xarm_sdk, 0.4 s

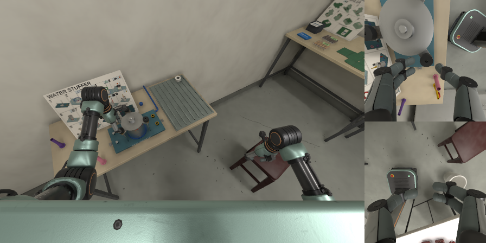R 351 -347 970, 1 0 -100, 7 -100 0, 26, tips 0 -22 130, 12 21 131, -12 21 131. L 516 336 992, 0 -1 -100, -92 -40 0, 41, tips 0 29 145, 12 -29 147, -12 -28 147. Base. Head 0 57. Camera 123 0 1654, 54 0 -84, 0 -100 0
right.set_servo_cartesian([350.5, -346.7, 970.0, -179.8, -0.4, 4.2])
right.set_gripper_position(175)
right.move_thumb(0.0, -22.1, 129.6)
right.move_index(11.5, 21.0, 130.9)
right.move_middle(-11.5, 21.0, 131.0)
left.set_servo_cartesian([515.6, 335.8, 992.4, -179.9, -0.4, -66.6])
left.set_gripper_position(273)
left.move_thumb(0.0, 29.2, 145.2)
left.move_index(11.5, -28.5, 146.9)
left.move_middle(-11.5, -28.3, 146.6)
base.move(0.0, 0.0, 0.0)
head.move(0.0, 57.4)

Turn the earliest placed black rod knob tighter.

right.set_servo_cartesian([350.6, -346.8, 970.0, -179.8, -0.5, 4.2])
right.set_gripper_position(176)
right.move_thumb(0.0, -22.7, 130.3)
right.move_index(11.5, 21.1, 130.8)
right.move_middle(-11.5, 21.2, 131.1)
left.set_servo_cartesian([515.7, 337.7, 985.4, -180.0, -0.4, -65.1])
left.set_gripper_position(278)
left.move_thumb(0.0, 29.3, 145.2)
left.move_index(11.5, -29.5, 146.8)
left.move_middle(-11.5, -28.4, 146.5)
